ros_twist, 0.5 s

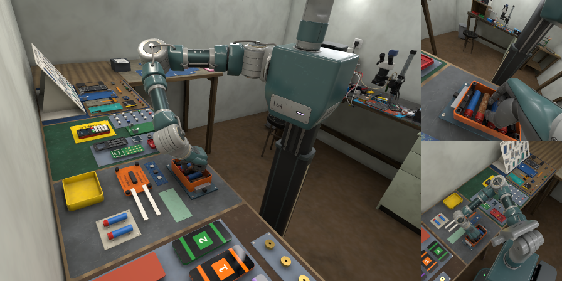R 312 -189 40, -7 -24 -97, -97 25 1, 5, tips 13 32 124, 15 61 126, 6 44 75, -10 40 66, -21 39 59. Base. Camera 792 326 591, -63 -57 -52, -70 71 8

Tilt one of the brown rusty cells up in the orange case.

twist: {linear: {x: 0.003, y: 0.011, z: 0.019}, angular: {x: 0.28, y: -0.07, z: 0.00}}
gripper: {position: 0.006}
thumb: {thumb_x: 0.002, thumb_y: 0.001, thumb_z: 0.000}
index: {index_x: 0.000, index_y: 0.000, index_z: 0.000}
middle: {middle_x: 0.000, middle_y: 0.000, middle_z: 0.000}
ring: {ring_x: 0.000, ring_y: 0.000, ring_z: 0.000}
little: {little_x: 0.000, little_y: 0.000, little_z: 0.000}
cmd_vel: {linear: {x: 0.000, y: -0.001}, angular: {z: -0.001}}
